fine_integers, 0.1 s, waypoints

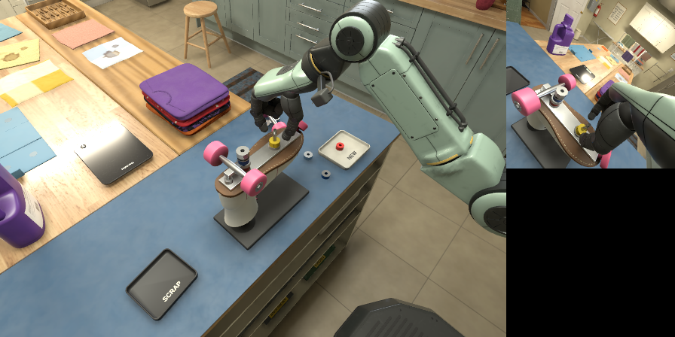R 606 129 254, 0 0 -100, 95 30 0, 18, tips 19 30 149, 20 83 151, 8 52 89, -13 48 80. Camera 269 484 704, 49 -42 -76, -68 -74 -3
60605,12950,25394,18605,25303,-48,1825,1939,3006,14879,1974,8295,15054,767,5188,8899,-1347,4834,7957

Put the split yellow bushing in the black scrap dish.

60533,13012,23370,18592,25327,-86,1806,1919,3011,14911,2006,8063,15050,757,5211,8935,-1346,4834,7968
